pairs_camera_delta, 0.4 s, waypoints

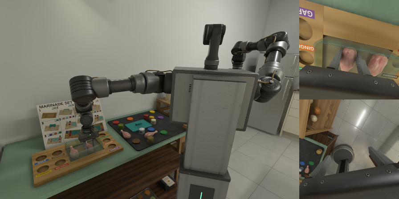R 674 -123 1196, -3 95 30, 98 9 -19, 110. L -375 307 939, -3 95 30, -78 17 -60, 41. Base. Camera 1402, 3 -95 -30

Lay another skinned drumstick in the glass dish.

R: position x=+0 y=+0 z=+0 | L: position x=-1 y=+2 z=+0 rotation rx=-0.1 ry=-0.1 rz=+0.0 grip=+15 | base forward=+0 left=+0 turn_left=+0.0
